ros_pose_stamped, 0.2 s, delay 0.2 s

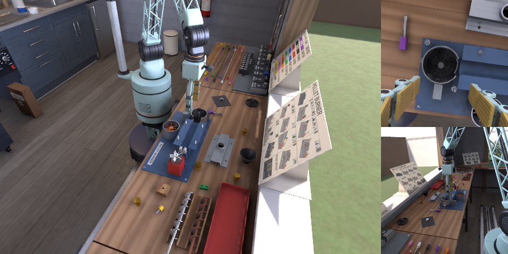R -394 -432 144, -2 0 -100, -100 0 2, 97. Base. Camera -1313 -692 823, 72 21 -66, 30 -95 3
pose: {position: {x: -0.3944, y: -0.4319, z: 0.1439}, orientation: {x: 0.706, y: -0.708, z: -0.007, w: 0.004}}
gripper: {position: 0.0969}
base: {forward: 0.0000, left: 0.0000, turn_left: 0.000}

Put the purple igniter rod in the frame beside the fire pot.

pose: {position: {x: -0.2994, y: -0.4865, z: 0.1422}, orientation: {x: 0.710, y: -0.705, z: 0.003, w: -0.001}}
base: {forward: -0.0001, left: 0.0000, turn_left: 0.000}
